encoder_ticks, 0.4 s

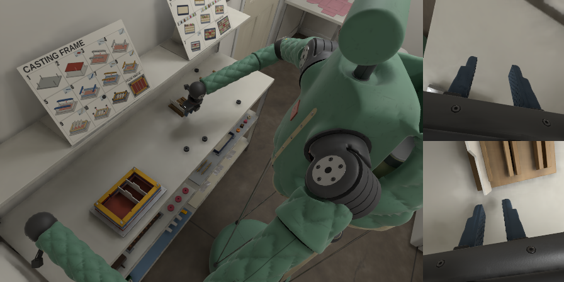R joints 2 63 -35 113 37 -71 76, 557 -484 868, 20 -14 -97, -57 -82 0, 25. L joints 40 38 -45 79 52 -90 -75, 844 360 936, -1 0 -100, 98 -19 -1, 46. Torso joints 942. Base. Camera 389 625 2027, 1 -63 -78, -98 -15 12
2073,2766,1654,3328,2468,1244,2917,25,2504,2478,1535,2952,2637,1018,1198,46,942,0,0,2048

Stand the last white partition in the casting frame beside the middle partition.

2122,2747,1658,3250,2506,1255,2841,22,2504,2478,1535,2952,2637,1018,1198,46,942,0,0,2048
